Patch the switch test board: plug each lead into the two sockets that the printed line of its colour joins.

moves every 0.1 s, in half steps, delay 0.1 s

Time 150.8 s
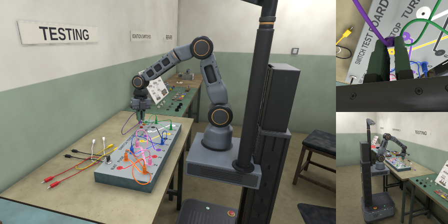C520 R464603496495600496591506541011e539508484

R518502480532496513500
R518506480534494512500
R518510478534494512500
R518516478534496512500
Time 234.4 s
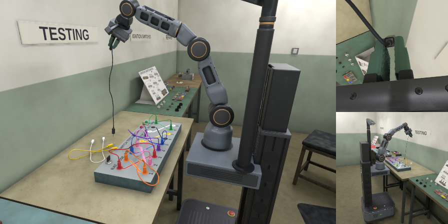C520 R431512512449581531416446502011e531511485

R529504599484516502500
R527504600484516500500
R525506598484514500500
R523512598484516502500
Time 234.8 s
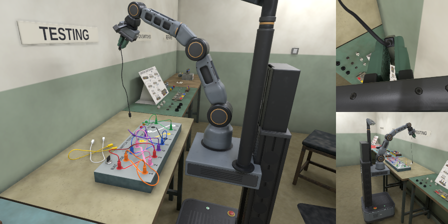C520 R436513531452584527417447517011e531512490

R519522597482518502500
R506538592480520502500
R484560574478520502500
R465574552478520500500
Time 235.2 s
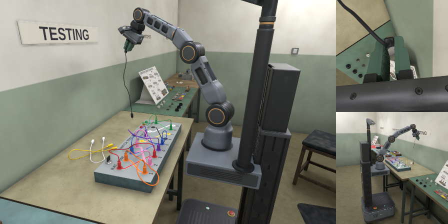C520 R438522553454587519422450539011e525518503

R452582537478522500500
R447588528480520502500
R454590521478520502500
R463588512476522503500
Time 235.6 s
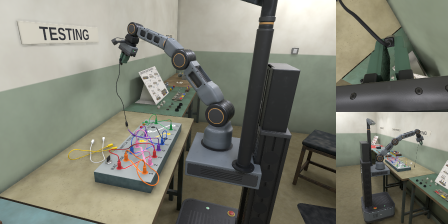C520 R429539559456589513429457556011e517525509

R489582495478522502500
R521574476480520502500
R550566458482516502500
R561562453484514502500
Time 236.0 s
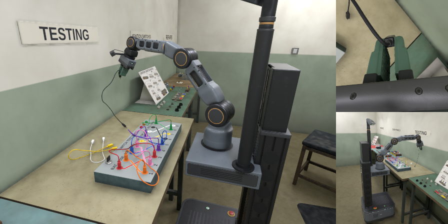C520 R429556557456590505440466573011e519523508

R567564448484514502500
R569566446484514500500
R567566446484514500500
R567564446484514500500
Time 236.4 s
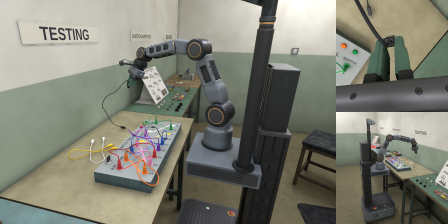C520 R445572544455589499451476584011e537511497

R569564446484514500500
R567564448484512500500
R567566448484512500500
R567566448484514500500
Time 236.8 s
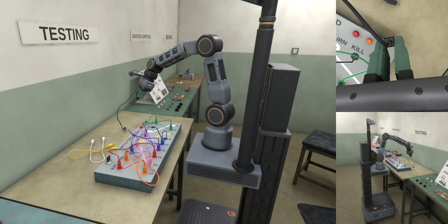C520 R460586533454588494460486590011e546507491

R565566449486514500500
R563568449486512500500
R559570453486512502500
R554574458486510502500
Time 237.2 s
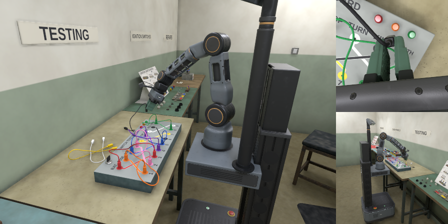C520 R474601522452587489470495595011e552506487

R537564470490508499500
R522550483
R509528493
R504510498500500500500
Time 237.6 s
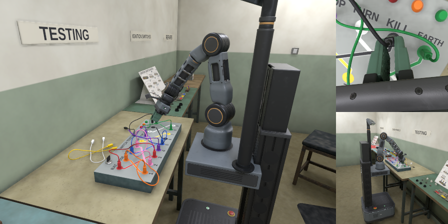C520 R480612517452587487473500596011e551506488

R500500500
hold
hold
hold
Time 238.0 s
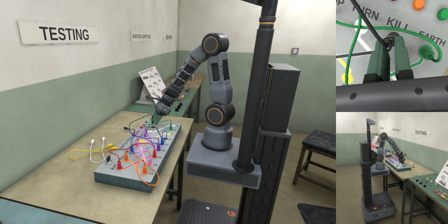C520 R480612517452587487474500596011e550506489

hold
hold
hold
hold
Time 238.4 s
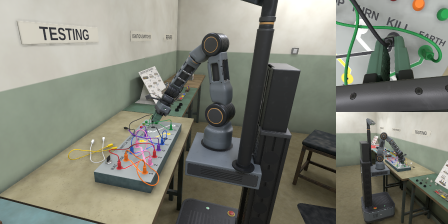C520 R480612517452587487473500596011e550506489

hold
hold
R502502500
R504506502498500502500
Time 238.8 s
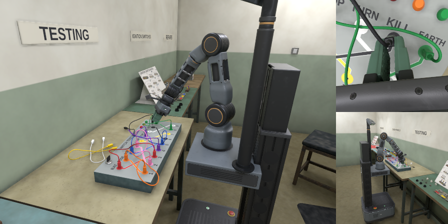C520 R480612517452587487473500596011e550506489

R504508502
R502510502
R500512500
R500512500
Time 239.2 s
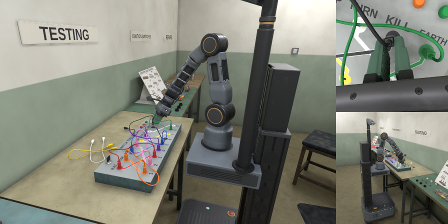C520 R481614518451586486474500596011e549506490

R500510500
R500512500
R498512500
R498514500
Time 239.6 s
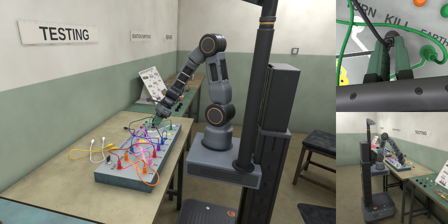C520 R481616518451586486473500596011e547507491

R498516500
R498518500
R498520498
R498524498
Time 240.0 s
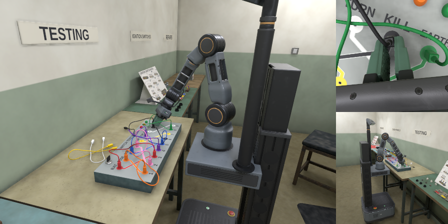C520 R481617518450585486473500596011e546507492

R498526498
R498500500500500500500
R498500500500500496500
hold
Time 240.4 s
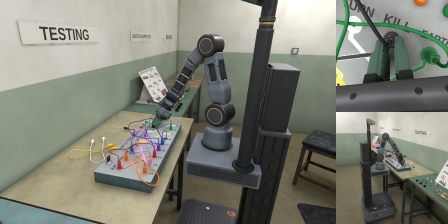C520 R481618518451586486473500596011e546507492

hold
hold
hold
R500500500500500500518
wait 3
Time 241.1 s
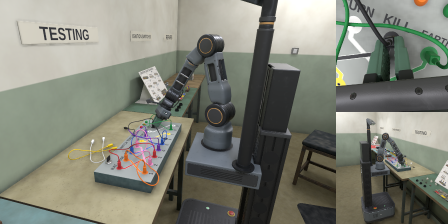C520 R481618518451586486473500596011e546507492

hold
hold
hold
R504478500
